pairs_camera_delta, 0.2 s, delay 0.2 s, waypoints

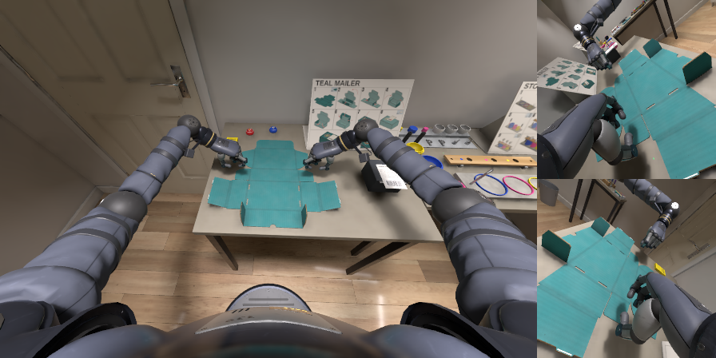R 184 -38 713, -12 60 79, -99 -11 -7, 15, tips 17 26 106, 18 69 107, 6 43 74, -10 40 66, -22 39 60. L -133 -48 720, 13 61 78, -99 5 12, 15, tips 17 -26 106, 18 -69 107, 6 -43 74, -10 -40 66, -22 -39 60. Base. Head 0 53. Camera 607, 0 -60 -80

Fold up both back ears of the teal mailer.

R: position x=+2 y=+34 z=+52 rotation rx=+0.4 ry=+0.2 rz=+0.0 grip=+1 thumb thumb_x=+0 thumb_y=+0 thumb_z=+0 index index_x=+0 index_y=+0 index_z=+0 middle middle_x=+0 middle_y=+1 middle_z=+0 ring ring_x=+0 ring_y=+0 ring_z=-1 little little_x=+0 little_y=+0 little_z=+0 | L: position x=+0 y=+33 z=+53 rotation rx=+0.4 ry=-0.2 rz=+0.0 grip=-1 thumb thumb_x=+0 thumb_y=-1 thumb_z=-1 middle middle_x=+0 middle_y=+0 middle_z=+0 little little_x=+0 little_y=+0 little_z=+0 | base forward=+0 left=+0 turn_left=+0.0 | head pan=+0.1 tilt=+0.0
